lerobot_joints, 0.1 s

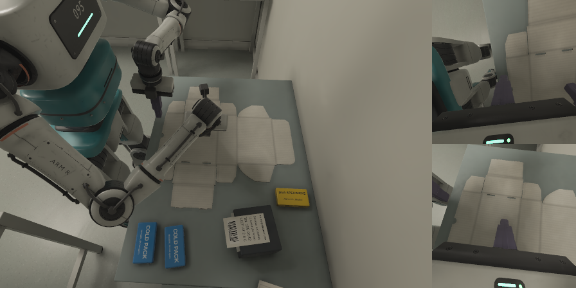R joints 40 27 -51 98 68 -84 -37, 424 -29 47, -7 47 -88, 100 0 -8, 0. L joints 59 18 -87 123 -113 99 11, 243 27 61, -9 1 -100, 100 -3 -9, 0. Torso joints 406. Base. Camera 474 -518 703, -1 54 -84, 100 3 0
{"right_j1.pos": 40.1, "right_j2.pos": 27.0, "right_j3.pos": -51.4, "right_j4.pos": 97.9, "right_j5.pos": 68.2, "right_j6.pos": -83.6, "right_j7.pos": -37.1, "right_grip.pos": 0, "left_j1.pos": 59.4, "left_j2.pos": 18.4, "left_j3.pos": -87.2, "left_j4.pos": 123.4, "left_j5.pos": -113.4, "left_j6.pos": 98.9, "left_j7.pos": 10.9, "left_grip.pos": 0, "t1.pos": 405.8, "forward.pos": 0.0, "left.pos": 0.0, "turn_left.pos": 0.0}

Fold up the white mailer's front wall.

{"right_j1.pos": 39.6, "right_j2.pos": 26.9, "right_j3.pos": -51.7, "right_j4.pos": 97.2, "right_j5.pos": 67.8, "right_j6.pos": -82.8, "right_j7.pos": -37.8, "right_grip.pos": 0, "left_j1.pos": 56.8, "left_j2.pos": 16.6, "left_j3.pos": -90.5, "left_j4.pos": 120.9, "left_j5.pos": -117.8, "left_j6.pos": 96.6, "left_j7.pos": 11.7, "left_grip.pos": 0, "t1.pos": 405.8, "forward.pos": -0.2, "left.pos": 0.0, "turn_left.pos": 0.0}
